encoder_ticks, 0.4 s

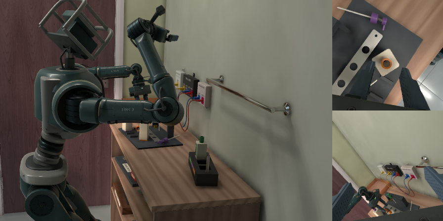R joints 92 34 -23 122 -103 77 54, 370 -66 607, 61 79 -7, 74 -60 -31, 110. L joints 61 84 -55 96 -76 84 -53, 425 438 178, 15 -31 -94, -90 -45 0, 40. Torso joints 380. Base. Camera -46 -1569 689, 28 93 -24, 96 -27 5
3089,2435,1785,3441,873,2923,2667,110,2736,3007,1427,3137,1181,3007,1444,40,380,0,0,2048

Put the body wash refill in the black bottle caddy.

3089,2435,1785,3442,874,2923,2667,110,2695,2996,1403,3139,1168,2945,1429,35,380,0,0,2048
